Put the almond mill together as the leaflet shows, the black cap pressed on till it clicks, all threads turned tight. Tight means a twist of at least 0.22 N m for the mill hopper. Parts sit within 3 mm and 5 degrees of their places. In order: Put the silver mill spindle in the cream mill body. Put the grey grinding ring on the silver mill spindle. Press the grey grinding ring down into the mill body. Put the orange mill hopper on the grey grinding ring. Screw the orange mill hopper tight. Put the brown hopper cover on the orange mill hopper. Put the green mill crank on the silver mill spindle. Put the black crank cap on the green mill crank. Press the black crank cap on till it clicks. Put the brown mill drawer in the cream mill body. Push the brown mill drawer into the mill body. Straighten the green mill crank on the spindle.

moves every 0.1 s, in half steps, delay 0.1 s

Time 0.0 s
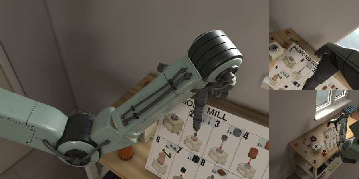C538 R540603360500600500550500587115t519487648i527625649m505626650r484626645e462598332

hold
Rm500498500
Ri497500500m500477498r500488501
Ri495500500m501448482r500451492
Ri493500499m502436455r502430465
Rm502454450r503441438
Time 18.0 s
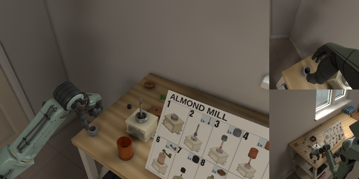C538 R444657407500600500518500598055t520518649i530594650m508592650r487548579e381643336

Rt500505499i500498499m500497499r500500499
Rt500501500i500498500m500499500r500500501
R501498501t500501500i500499500
R507488505t500507500i500496500m500497500r500501499
R515476511t500501500i501500500m500501500r500501500
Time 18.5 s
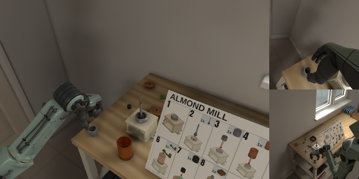C538 R444658407500600500518500598051t520520649i530591650m508590650r487548580e381643336

R523464517m500501500
R529458520r500500501
R525462518
R518472514
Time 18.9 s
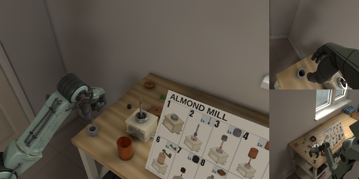C538 R449650410500600500518500598050t520522649i531591650m508590650r487549580e389642341

R508484506
hold
hold
R500500500
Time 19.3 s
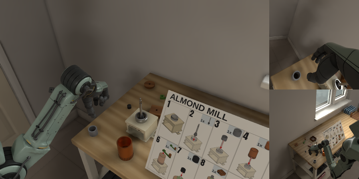C538 R451646412500600500518500598050t520521649i531591650m508591650r487549580e393641344

R500502500
R493516495
R486532488
R478548482
R473560479
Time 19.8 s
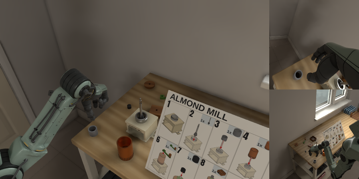C538 R450650411500600500518500598050t520521649i531591650m508591650r487549580e390641342

R473564479
R478562482t500502500i500498500m500499500
R488554490t500506500i500495500m500495500
R497540497
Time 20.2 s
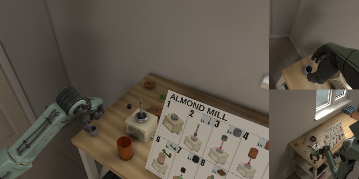C538 R444663406500600500518500598050t520522649i531590650m508590650r487549580e378643334

R500522500t500505500i500495500m500495500
Rt500504500i500495500m500495500
Rt500504500i500495500m500495500
Rt500504500i500495500m500495500
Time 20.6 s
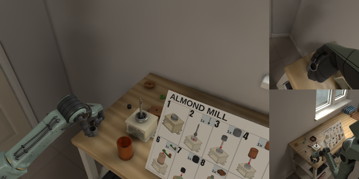C538 R444669406500600500518500598037t520528649i531584650m508584650r487549580e375643333

Rt500504500i500495500m501500500
Rt499500500i500495500m500501500
Rt500505499i499498499m500497499r500500499
Rt501509498i499497499m499495499r500500496
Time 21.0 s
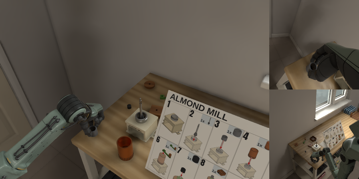C538 R444669406500600500518500598032t520530649i532580650m508583650r487549580e375643333

Rt501507498i499499499m500496499
Rt501508498i499497499r500500496
R500498500t501509498i499496499m500496499r500500497
R500490500r500500497e501490501
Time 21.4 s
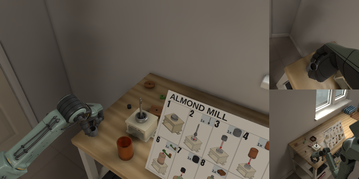C538 R444669406500600500518500598031t520531648i531580650m508581650r487549576e375643333

R500474500r500500497e501474501
R500460500r500501497e501462501
R500450500e504458502
R500448500t501510498i499495499m500495498r500501497e504458502
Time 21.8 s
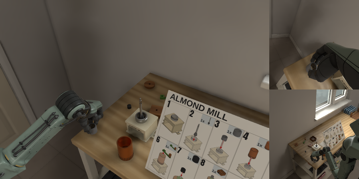C538 R444664406500600500518500598031t520531648i531580650m508581650r487549572e376638333

R500452500t501511498i499494499m500494498r500501497e503458503
R500460500t501512498e501458501
R500462500t501512497r500501498e500460500
R500470500e496460498
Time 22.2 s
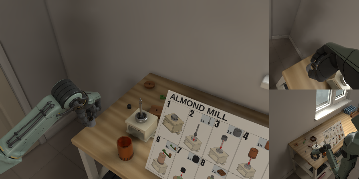C538 R444653406500600500518500598030t520531649i530580650m508581650r487551568e376629333

Re496474498
hold
hold
hold
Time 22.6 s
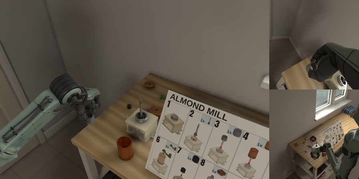C538 R444650406500600500518500598030t520531648i531580650m508581650r487551567e375623333

hold
R516484499500502500500
R535470500500506500500
R557456503500510500500
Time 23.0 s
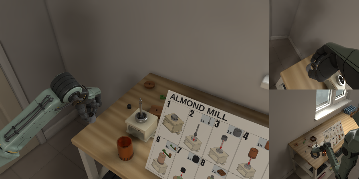C538 R446648406500600500520500598030t520531648i531580650m508581650r487551567e377623333

R571448503500514500500
R578442505500514500500
R579438504500514500500
R581436502500516500500
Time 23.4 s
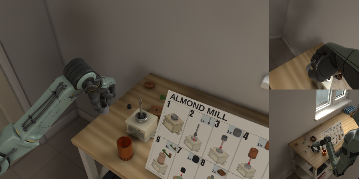C538 R462636407500600500529500596030t520531648i531580650m508581650r487551567e390622341

R579438504500516500500
R579438504499516499500
R579438504499516499500
R576448504500514500500t500512498
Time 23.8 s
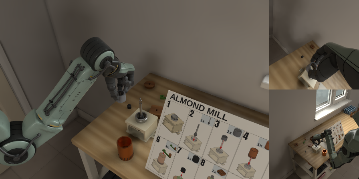C538 R480622407500600500541500591030t520531648i531580650m508581650r487551567e408617348

R571462503501512499500
R555492501500510497500
R538522500500510497500
R520556501501510499500
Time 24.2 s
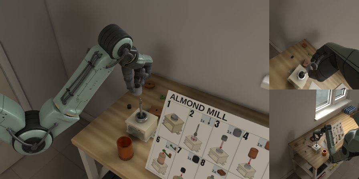C538 R494618408500600500549500587030t519531649i530580650m508581650r487551567e420612352

R508580500500512500500
R501592499499514499500
R497592500500514497500
R497578500501510499500
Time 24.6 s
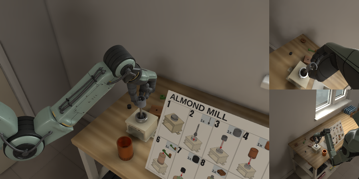C538 R496635408499600500557500582030t519531649i530580650m508581650r487551567e414615350

R497556500501506499500
R497528500500504497500
hold
R497500500
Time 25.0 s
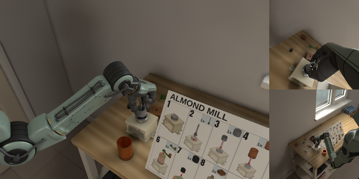C538 R496645408500600500560500580030t519531649i530580650m508581650r487551567e408617348

hold
R500500500
R500504500
R499508499
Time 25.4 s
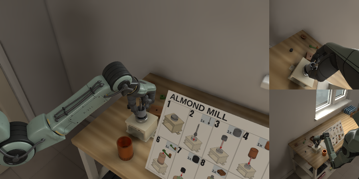C538 R496645408500600500560499580030t519531649i530580650m508581650r487551567e408618347

R499508499
R499504499
R500504500
R500504500
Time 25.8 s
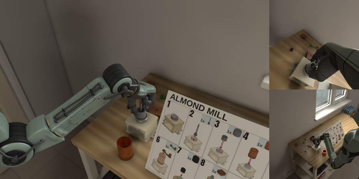C538 R496647408500600500560499580030t519531649i530580650m508581650r487551567e407618347

R499506501
R499506501
hold
hold
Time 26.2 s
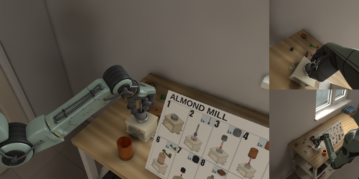C538 R496648408500600500560499580030t519531649i530580650m508581650r487551567e407618347

hold
R500506500
R499514499t500509498i500495499m500495499
R499518499t500503499i500498499m500498499
R500516500t500499500i500501500m500501500
hold
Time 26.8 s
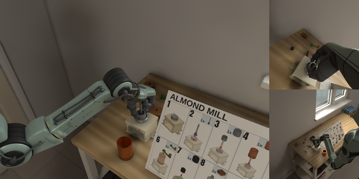C538 R496651408500600500560499580031t519531649i531580650m508581650r487551567e406618347

Ri500501500m500502500
Rt500500499i500502500
Rt500498500i500503500m500504501
R500502500t500494500i500507500m500509501r500499504
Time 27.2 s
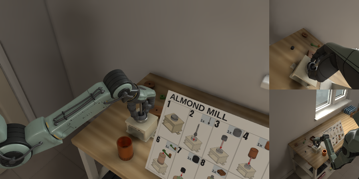C538 R496652408501600500560499580034t519529649i531581650m508582649r487551567e406618346

Rt500493500i500508500m500512501r500497507
Rt500495500r500497508
Ri500502500m500501500r500499507
R500498500i500501500r500500505
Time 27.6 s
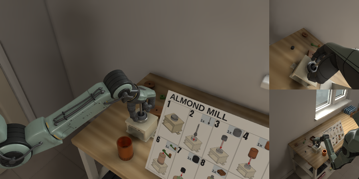C538 R496652408500600500560499580050t519522649i531590650m508593650r487548574e406618346

R500482500m500497500
R500460500t501499500i500501500m500499500r500500502
R500436500i500502500m500501500
R499418499500502500500t500499500i500501500m500501500
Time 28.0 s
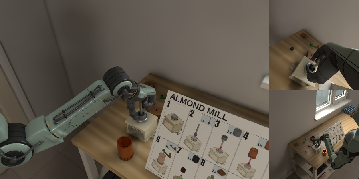C538 R496648408501600500560499580050t519522649i531590650m508591650r487548579e407618347

R495412488t500497500i500503500m500503500
R487418477500502503500t500499500i500501500m500501500
R478438458500502503500t500496500i500503500m500503500
R469464439499502501500t500499500i500501500m500501500
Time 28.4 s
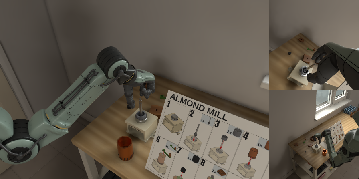C538 R494630405501600501562499579054t519520649i531593650m508593650r487548579e411616348

R461492425499502501500t500496500i500504500m500504500
R456510419499502501500t500499500i500501500m500501500
R458532422499502501500t500496500i500503500m500503500
R463550433t500499500i500501500m500500499
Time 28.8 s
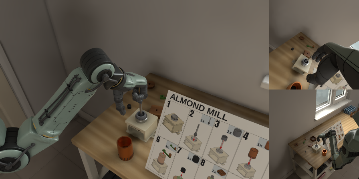C538 R486626390501600500563499578060t519517649i531596650m508596650r487548579e404619342

R474568451499502501500t500496500i500504500m500504500
R484578471499504501500t500499500i500501500m500501500
R491572487t500496500i500504500m500504500
R496554496m500503500
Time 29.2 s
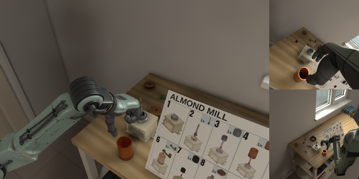C538 R480640379500600500564500577065t519514649i531598650m508598650r487548579e390622336

R500530500
hold
hold
hold
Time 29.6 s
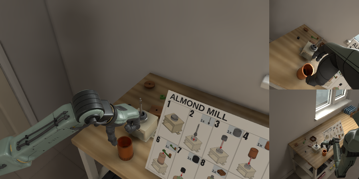C538 R480647378500600500565500576071t519511649i531601650m508601650r487548579e386623336

R499512499
R499528499
R499544499
R499552501t500502500i500499500m500498500
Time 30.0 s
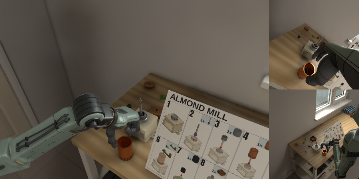C538 R480651378500600500565500576071t519511649i531601650m508601650r487548579e385623335

R499546501t500505500i500496500m500495500
R499534499i500495500m500495500
R499518499t500505500i500495500m500495500
Rt500504500i500495500m500495500
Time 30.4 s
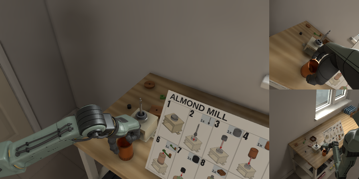C538 R479660378500600500565500576062t519515649i531597650m508597650r487548579e382623335

R500500500t500504500i500495500m500495500
Rt500504500i500495500m500495500
Rt500504500i500494500m500500499
Rt500499500i500494500m500501500
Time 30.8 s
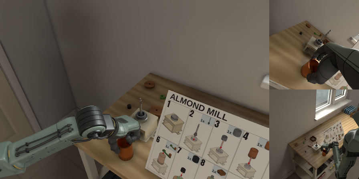C538 R479661378500600500565500576053t519519649i531591650m508592650r487548579e382623335

Rt500503499i499498499m500497499
Rt501513498i499494499m500492499r500500498
Rt502523496i499491498m500489497r500500496
Rt502524496i499489498m500489497
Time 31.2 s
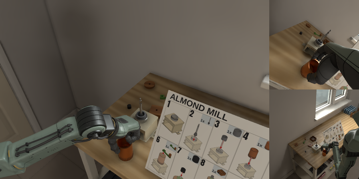C538 R479661378500600500565500576051t519520648i531589650m508591650r487548578e382623335

Rt502524496i499488498m500488497r500500496
Rr500500497
R500496500r500500497
R500476500r500501497
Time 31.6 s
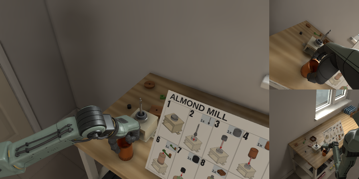C538 R479661378500600500565500576050t520521649i531589650m508590649r487549574e382623335

R501452501
R504426504r500501497
R505408509501498501500
R510400520r500501497
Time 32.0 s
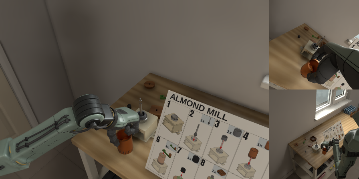C538 R480648379500600500564500576050t520521649i531589650m508590650r487550570e385623335

R518400532500498500500
R525406545
R530412554500498500500r500501499
R534418561
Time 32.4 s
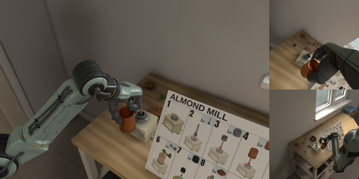C538 R484627387501600500563499577050t520521649i531589650m508590650r487551568e399621340

R535424565501498501500
R534432564
R533442560500498500500
R527472548
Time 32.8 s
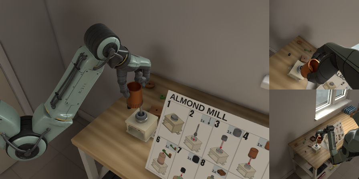C538 R492612401500600500563500578050t520521649i531589650m508590650r487551567e417614349

R520508536501498499500
R510546520
R504574510501498499500
R500594503
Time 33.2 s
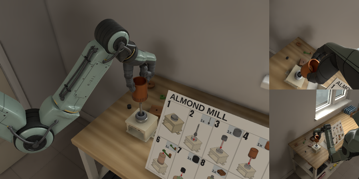C538 R496616408500600500561500579050t520521649i531589650m508590650r487551567e421611353

R499598499
R499582499501498499500
R499560499
R499530499
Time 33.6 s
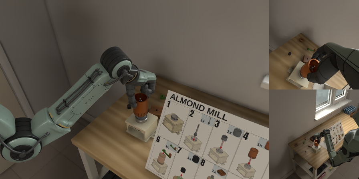C538 R496635408500600501560499580050t520521649i531589650m508590650r487551567e412616349

R499510499
hold
hold
R499500499
R500502497
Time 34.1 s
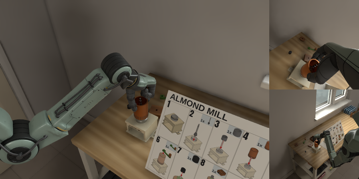C538 R496637408500600501560499580050t520521649i531589650m508590650r487551567e410617348

R500502497
R500502500
R500504500
R500504500
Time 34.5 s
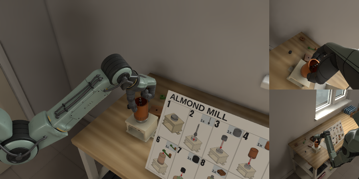C538 R496638408500600501560499580050t520521649i531589650m508590650r487551567e410617348

R500506500
R500506500
hold
hold
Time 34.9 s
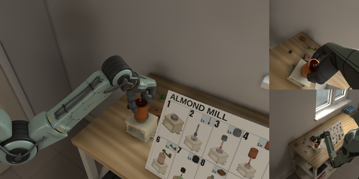C538 R496640407500600501560499580050t520521649i531589650m508590650r487551567e410617348

hold
R500508500
R500516500497504500500
R500512500497524500500
R499502501500546500500
